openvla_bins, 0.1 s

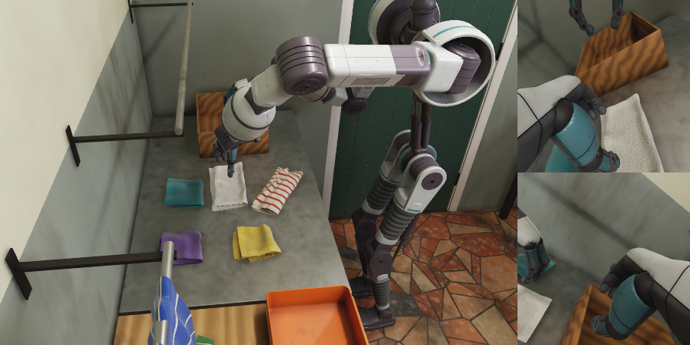R -85 -251 1815, -33 77 54, -94 -21 -28, 45, tips 21 25 153, 30 90 155, 6 91 155. L -123 -29 1703, -3 76 65, 36 62 -70, 76, tips 21 -10 153, 30 -106 154, 6 -106 154. Base. Camera 1913, -1 -80 -60

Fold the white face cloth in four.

126 122 133 128 128 128 96 128 128 128 128 128 128 128 128 128 127 131 134 125 134 132 162 128 128 128 128 128 128 128 128 128 128 128 128
